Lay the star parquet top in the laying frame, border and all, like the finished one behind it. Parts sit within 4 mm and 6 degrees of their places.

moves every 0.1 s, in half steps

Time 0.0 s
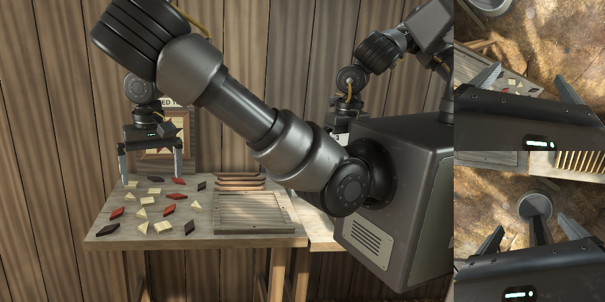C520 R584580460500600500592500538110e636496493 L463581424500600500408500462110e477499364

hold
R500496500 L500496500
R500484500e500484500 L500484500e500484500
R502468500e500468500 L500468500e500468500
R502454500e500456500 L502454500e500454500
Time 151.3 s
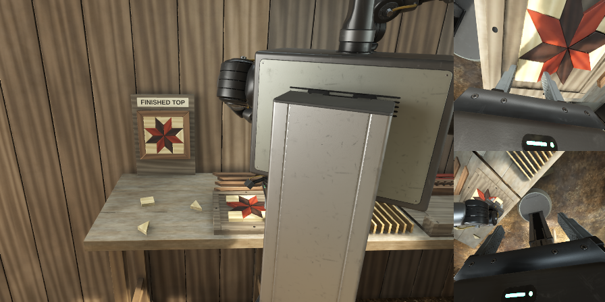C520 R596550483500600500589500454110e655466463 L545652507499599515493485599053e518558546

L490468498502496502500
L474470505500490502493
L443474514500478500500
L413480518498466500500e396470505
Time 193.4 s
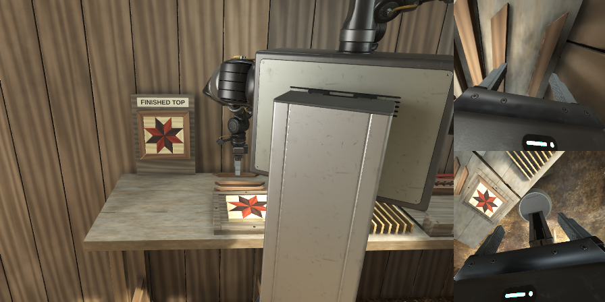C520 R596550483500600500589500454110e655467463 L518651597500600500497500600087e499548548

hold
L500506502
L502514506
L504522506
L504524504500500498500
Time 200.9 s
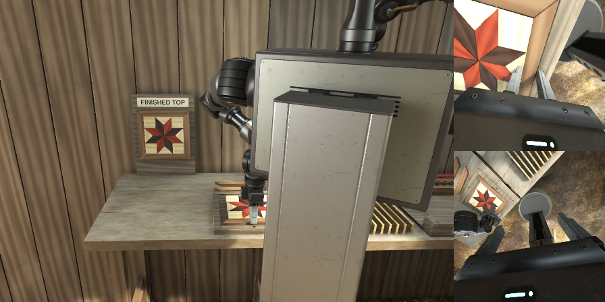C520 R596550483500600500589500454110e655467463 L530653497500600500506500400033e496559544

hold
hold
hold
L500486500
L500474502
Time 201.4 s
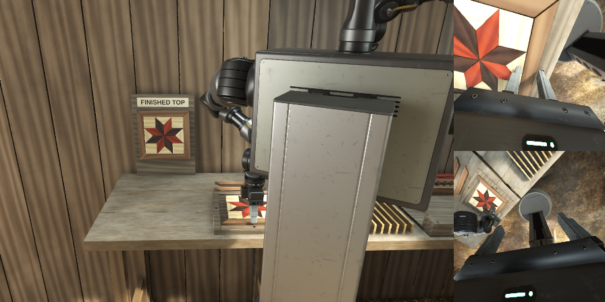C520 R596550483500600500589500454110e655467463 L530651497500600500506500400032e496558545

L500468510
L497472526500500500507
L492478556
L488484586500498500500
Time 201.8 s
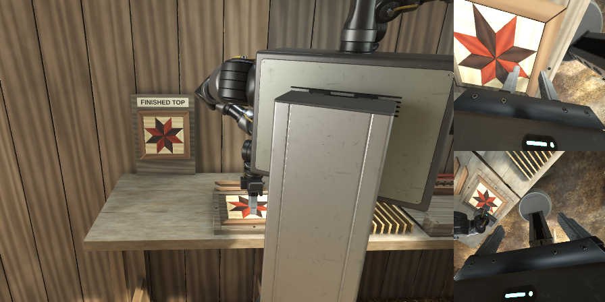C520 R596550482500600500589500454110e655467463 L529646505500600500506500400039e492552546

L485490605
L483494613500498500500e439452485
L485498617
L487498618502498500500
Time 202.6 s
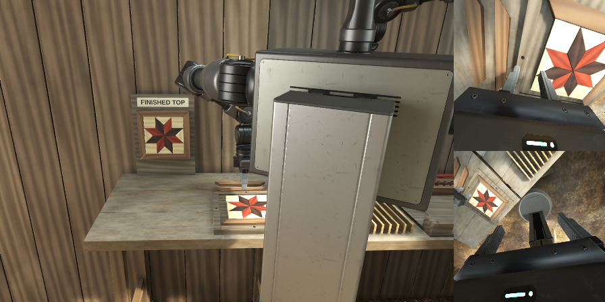C520 R596550483500600500589500454110e655467463 L523646551500600499509499400039e475539542

L488518598
L491518578e524506509
L494516550e522502509
L497512526
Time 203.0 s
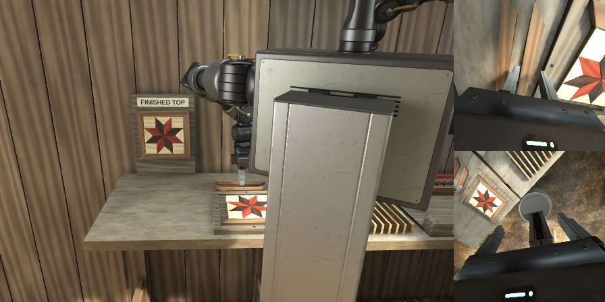C520 R596550483500600500589500454110e655467463 L521650565500600499509499400039e479540544

hold
L500502502502498500500
L500500498
hold
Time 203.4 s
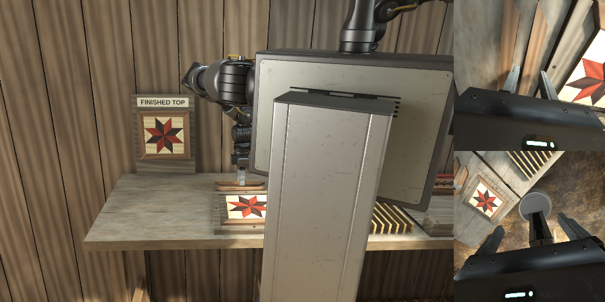C520 R596550483500600500589500454110e655467463 L521651565500600500510500400039e480541544

hold
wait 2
L500510500
L500520500
L500530498
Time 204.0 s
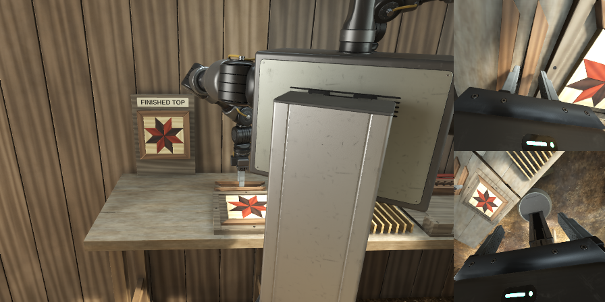C520 R596550483500600500589500454110e655467463 L521652565500600500510500400039e481542544

L500532498
L500526500
L500516500
hold
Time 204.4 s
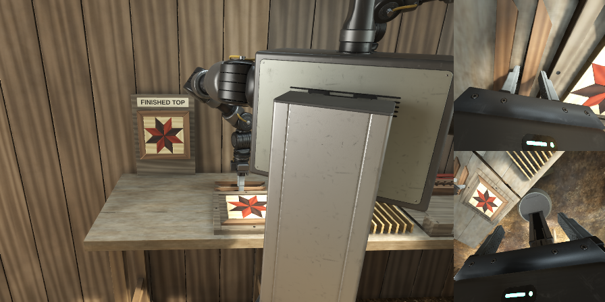C520 R596550483500600500589500454110e655467463 L521658565500600500510500400039e482545544

hold
hold
L500500500500502500461
hold
hold
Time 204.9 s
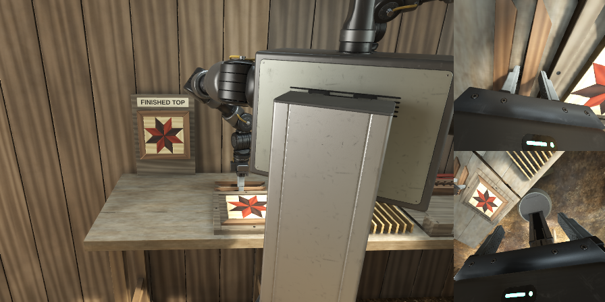C520 R596550483500600500589500454110e655467463 L521658565500600500509500400036e482545544

hold
hold
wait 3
L500486500
L502468496
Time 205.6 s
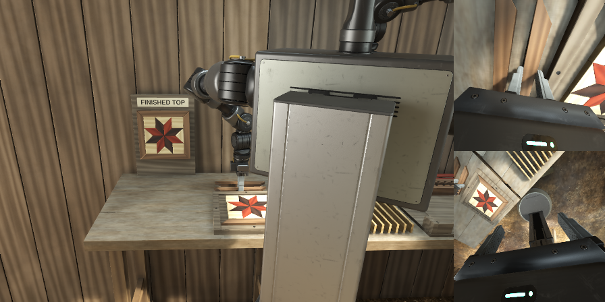C520 R596550483500600500589500454110e655467463 L521657565500600500509500400027e482545544

L507440480
L514424457
L521442431500504500500
L528478413
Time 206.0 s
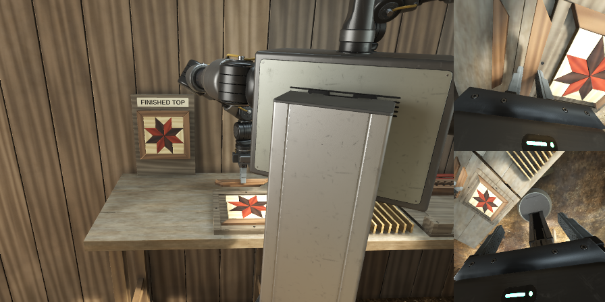C520 R596550483500600500589500454110e655467463 L524645558500600501508501400027e477538543

L523504427498504500500
L516512455
L507510482
hold
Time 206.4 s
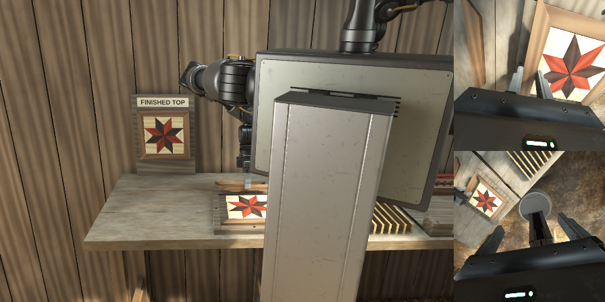C520 R596550483500600500589500454110e655467463 L527646547500600500506500400027e478540544

L500500498
hold
hold
hold
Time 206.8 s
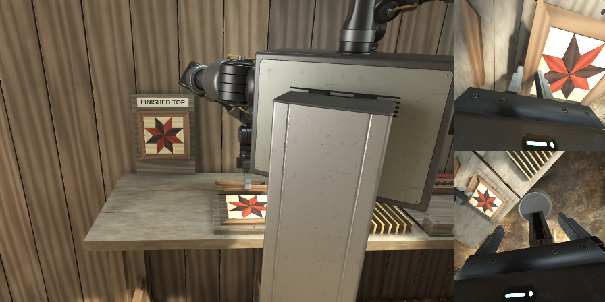C520 R596550483500600500589500454110e655467463 L527646547500600500506500400027e478540544

hold
L500510500
L500520498
L500524498
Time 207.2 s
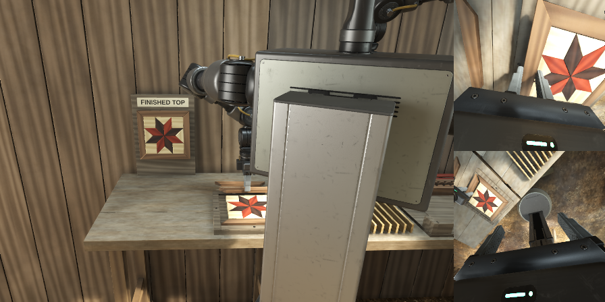C520 R596550483500600500589500454110e655467463 L527649547500600500506500400027e478541544

L500522500
L500516498
L500508496
L500502496
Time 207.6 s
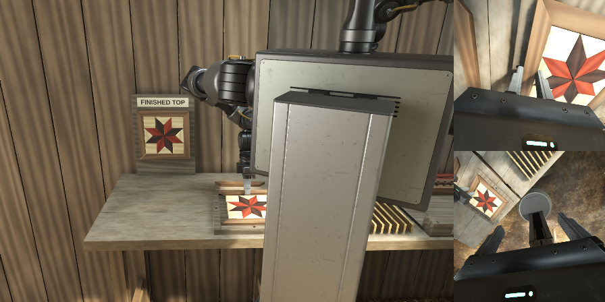C520 R596550483500600500589500454110e655467463 L527652547500600500506500400027e479544544

L500500496
L500502498
L500504498
L500504498
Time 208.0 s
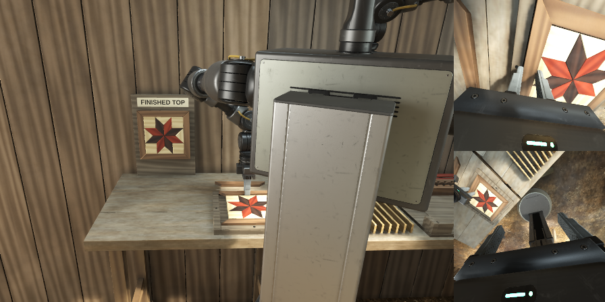C520 R596550483500600500589500454110e655467463 L527652546500600500506500400027e479544543

L500504500500502500510
L500502500500500500506
L500500500500500500500
hold
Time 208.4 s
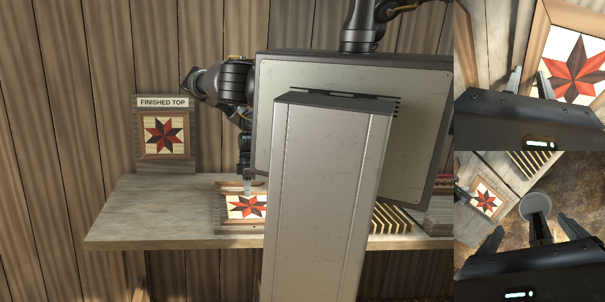C520 R596550483500600500589500454110e655467463 L527653546500600500506500400033e479544543

hold
hold
L500488500e502488502
L500474500
L500466510
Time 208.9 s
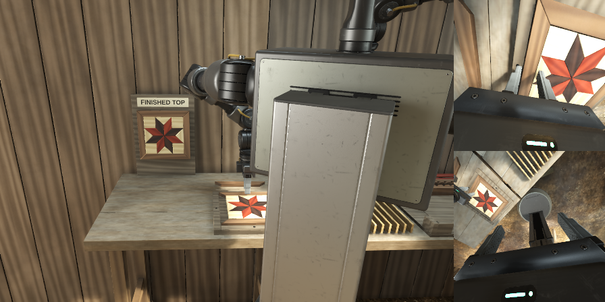C520 R596550483500600500589500454110e655466463 L527650546500600500506500400033e479542544

L495470526500500500507
L489476558
L486484585
L481494603500502502500
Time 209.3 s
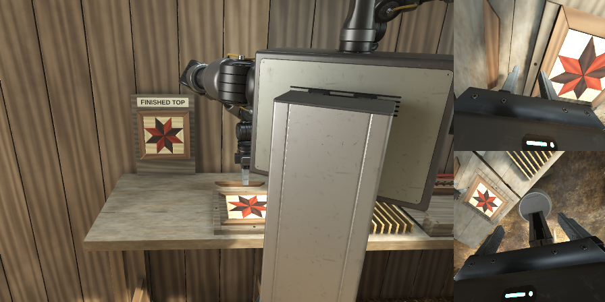C520 R596550482500600500589500454110e655466463 L525645559500600500506500400040e478539544

L481504609
L484514595
L487522577
L492522550
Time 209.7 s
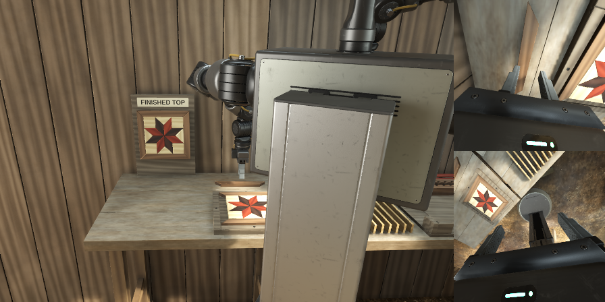C520 R596550483500600500589500454110e655466463 L522649577500600499505499400040e485540546

L495518526
L498510510
hold
hold
hold
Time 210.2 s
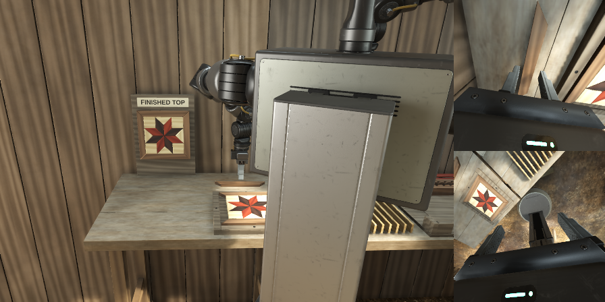C520 R596550483500600500589500454110e655466463 L521650579500600500505500400040e487542546

hold
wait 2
L500510498
L500520498
L500530498
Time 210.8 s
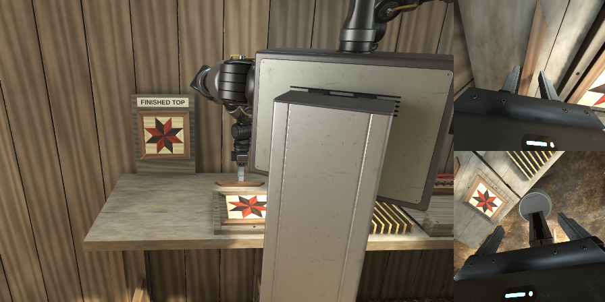C520 R596550483500600500589500454110e655466463 L521653579500600500505500400040e488543546

L500532500500500498500
L500526500
L500516500
L500506500
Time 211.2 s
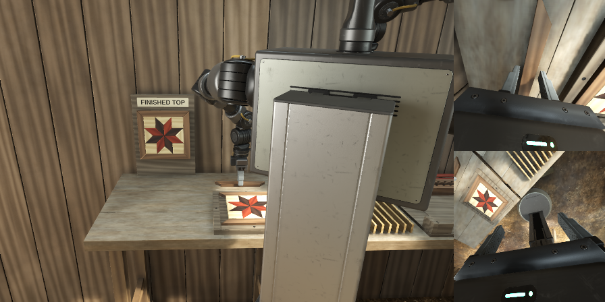C520 R596550483500600500589500454110e655466463 L521658579501600500505500400040e489547546

hold
hold
L500500500500500500461
hold
hold
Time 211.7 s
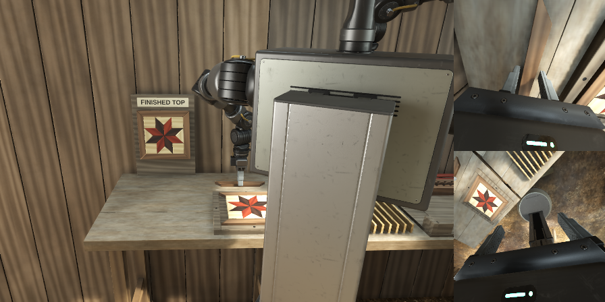C520 R596550483500600500589500454110e655466463 L521658579501600500505500400031e489547546

hold
hold
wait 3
L502486498
L500470498
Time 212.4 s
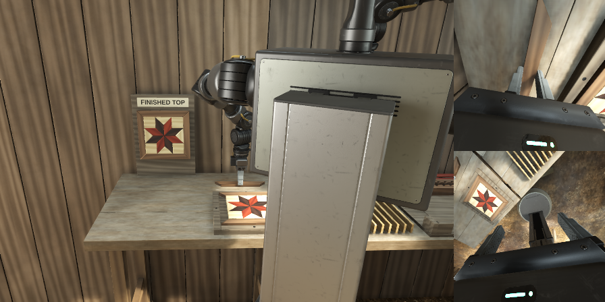C520 R596550483500600500589500454110e655466463 L521657579501600500505500400026e489547546

L498452492500494500500
L493444480500484500500e466460497
L488448457500468500500
L481460435500452500500
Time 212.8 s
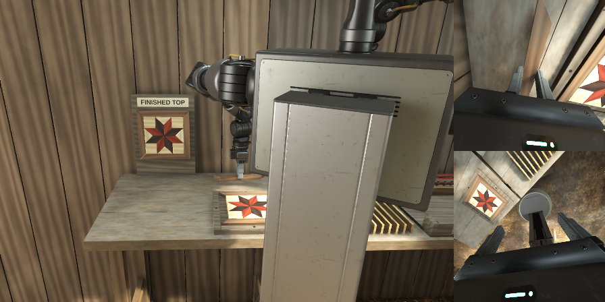C520 R596550483500600500589500454110e655467463 L520647575501600500516500401026e482540545

L475476421498442500500
L474488415498436500500
L474496413498434500500
L476500413500434500500
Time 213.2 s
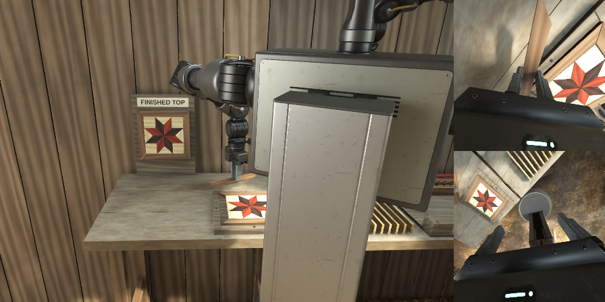C520 R596550483500600500589500454110e655467463 L515644559501600500556500417026e469539540

L476500413498434500500
L476500411498432500500e455500472
L474500413498432500500
L474502413500434500500
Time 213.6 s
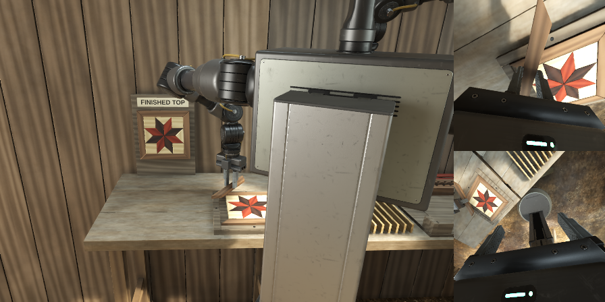C520 R596550483500600500589500454110e655466463 L510644541501600500587500451026e459540534

L474504413500436500500
L476506415498436500500
L479508425498444500500
L485508441500456500500
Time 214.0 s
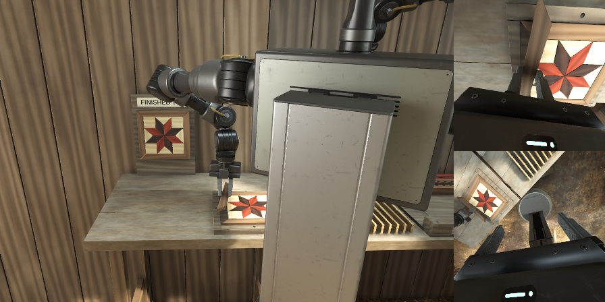C520 R596550483500600500589500454110e655467463 L504645525501600500600499492026e453542528

L490508464500472500500
L495506482498484500500
hold
L500500498
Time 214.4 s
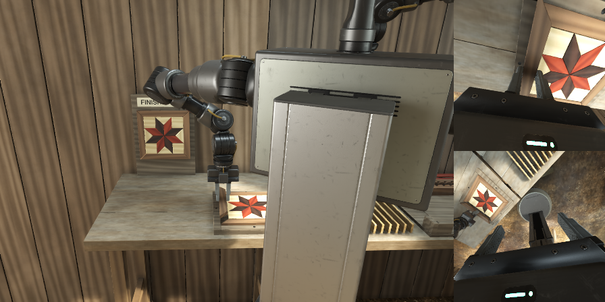C520 R596550483500600500589500454110e655466463 L503646520501600499600499506026e451543527

hold
hold
hold
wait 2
L500510500502500502500
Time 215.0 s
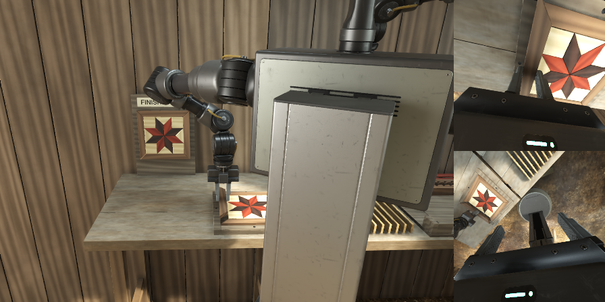C520 R596550483500600500589500454110e655466463 L503647520501600500600499506026e451543527

L500518498
L500524498
L500522498
L504516500500498500500
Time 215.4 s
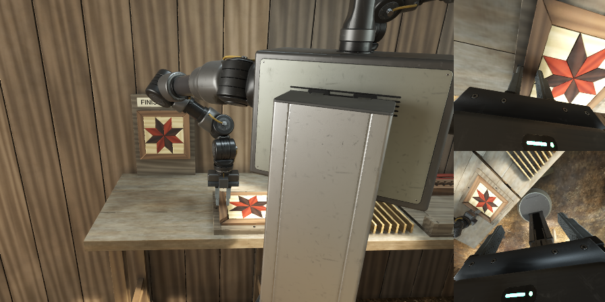C520 R596550483500600500589500454110e655466463 L503651519500600500600500506026e453546527

L506506500
L506502500
hold
L502502500
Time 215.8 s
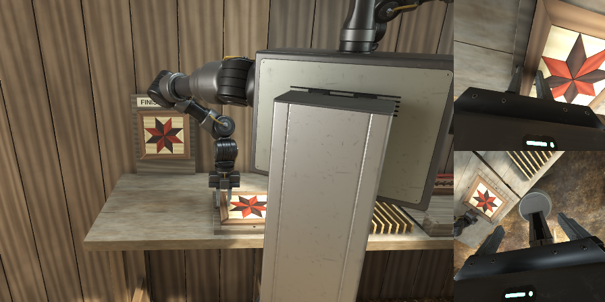C520 R596550483500600500589500454110e655466463 L504652520499600500600500506026e454547528

L500504500
L500506500
L500504500500500500510
L502502500500500500506e506496506
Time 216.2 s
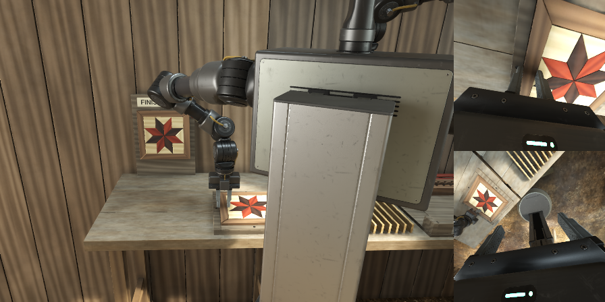C520 R596550483500600500589500454110e655466463 L504653520500600500600500507026e454547528

hold
hold
hold
hold
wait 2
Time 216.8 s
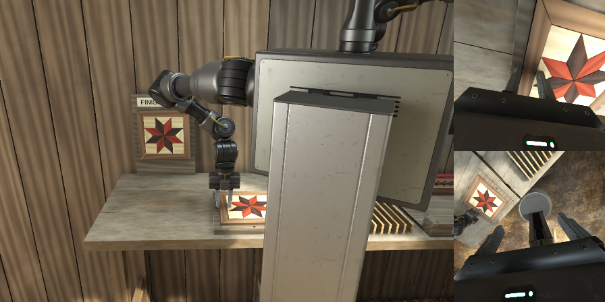C520 R596550483500600500589500454110e655467463 L504653520500600500600500506032e455546529

L500486500
L498470498
L488438497
L474416499500500500540
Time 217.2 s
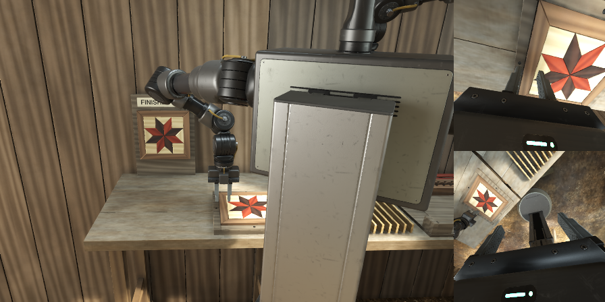C520 R596550483500600500589500454110e655467463 L502644520500600500600500507032e452543527

L446410498500500500540
L420420495500500500540
L400436494500500500540
L396452493500500500540
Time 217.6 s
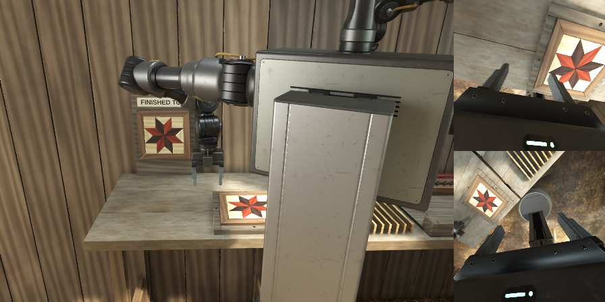C520 R596550483500600500589500454110e655467463 L486629519500600501600500506088e435534511

L406466494498500500529
L424478497
L452490500500500502500
L474498499
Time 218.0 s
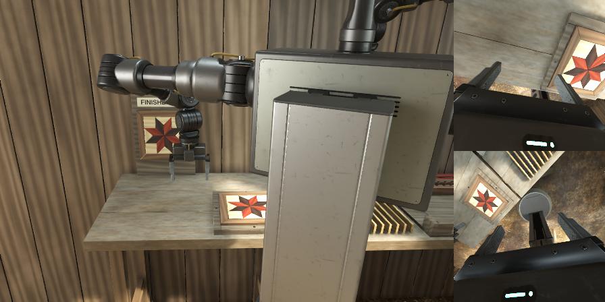C520 R596550482500600500589500454110e655467463 L473625519500600500600500506110e425530493

hold
L498500500
hold
hold
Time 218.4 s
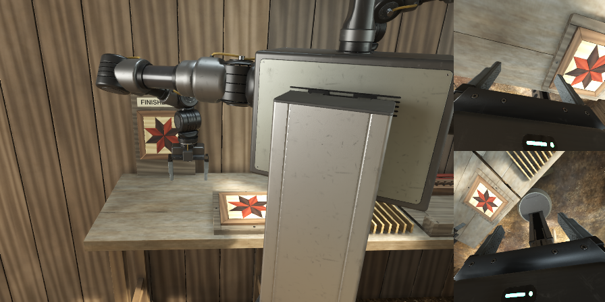C520 R596550483500600500589500454110e655467463 L472625519500600500600500506110e425530492

hold
hold
hold
hold
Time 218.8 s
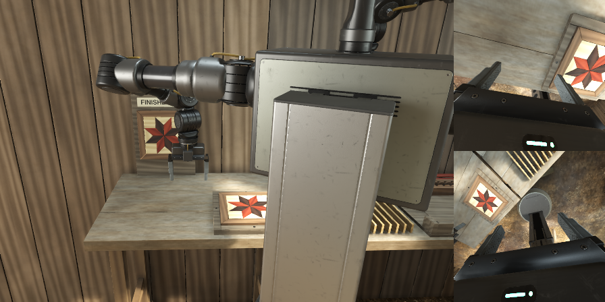C520 R596550483500600500589500454110e655467463 L472625519500600500600500506110e425530492

done
